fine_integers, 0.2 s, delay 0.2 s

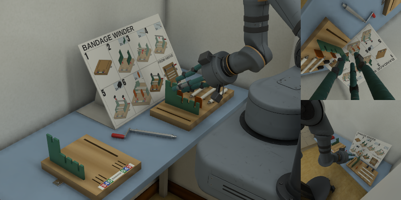R 492 -280 138, 82 1 -58, -1 100 0, 33. Base. Camera -183 723 766, 54 -68 -49, -78 -62 0
49164,-27997,13835,-126,21865,44,3250,0,0,0

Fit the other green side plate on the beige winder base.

48541,-32295,13311,-135,21872,50,3252,-14,-3,0
